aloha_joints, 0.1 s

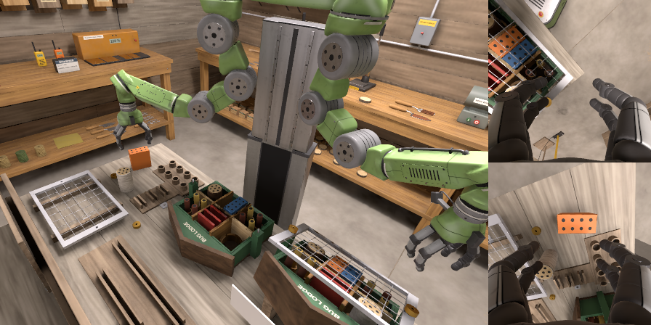R joints 72 -28 67 67 131 135 -92, 196 -534 959, 1 1 -100, -87 50 -1, 93, tips 19 -54 147, 18 54 147, -18 54 147, -18 -54 147. L joints 59 -16 75 59 75 -165 -41, 289 541 1062, 0 0 -100, -54 84 0, 70, tips 19 43 147, 18 -43 147, -18 -43 147, -18 43 147. Torso joints 832. Base. Camera 864 310 1581, -74 -36 -57, -48 87 7
[1.024, -0.284, 1.312, 1.036, 1.314, -2.880, -0.717, 0.55, 0.019, 0.043, 0.147, 0.018, -0.043, 0.147, -0.018, -0.043, 0.147, -0.018, 0.043, 0.147, 1.249, -0.492, 1.167, 1.174, 2.278, 2.355, -1.599, 0.73, 0.019, -0.054, 0.147, 0.018, 0.054, 0.147, -0.018, 0.054, 0.147, -0.018, -0.054, 0.147, 0.832, 0.000, 0.000, 0.000]

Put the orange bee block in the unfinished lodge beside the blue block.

[1.023, -0.283, 1.311, 1.036, 1.312, -2.880, -0.717, 0.55, 0.019, 0.043, 0.147, 0.018, -0.043, 0.147, -0.018, -0.043, 0.147, -0.018, 0.043, 0.147, 1.338, -0.407, 1.082, 1.122, 2.331, 2.259, -1.614, 0.74, 0.019, -0.054, 0.147, 0.018, 0.055, 0.147, -0.018, 0.055, 0.147, -0.018, -0.054, 0.147, 0.832, 0.000, 0.000, 0.000]
